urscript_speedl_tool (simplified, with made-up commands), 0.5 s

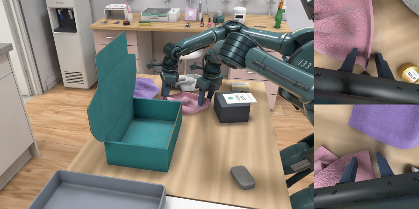R 13 595 1110, -18 98 -3, -16 0 99, 44. L 185 591 1052, -12 98 13, 78 1 63, 43. Base. Camera 1411, -2 50 87, 100 3 0

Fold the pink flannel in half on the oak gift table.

right: speedl(in_tool([-0.001, 0.001, 0.000, 0.01, 0.01, 0.00]), a=5)
right: rq_move(184)
left: speedl(in_tool([-0.001, 0.000, -0.001, 0.00, 0.00, 0.00]), a=5)
left: rq_move(187)
set_base([0.000, 0.000, 0.000])
